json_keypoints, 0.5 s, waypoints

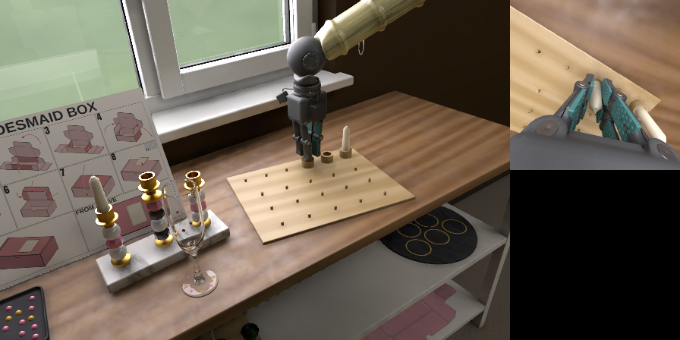R 706 -304 817, -1 0 -100, -27 -96 0, 15. Camera 207 423 1286, 59 -62 -51, -75 -65 -8
{"arm": {"points": [707.0, -303.4, 937.3, 711.0, -286.7, 817.2, 701.7, -320.4, 817.3]}}

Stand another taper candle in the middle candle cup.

{"arm": {"points": [712.7, -260.0, 995.3, 716.2, -246.9, 875.3, 709.0, -272.7, 875.3]}}
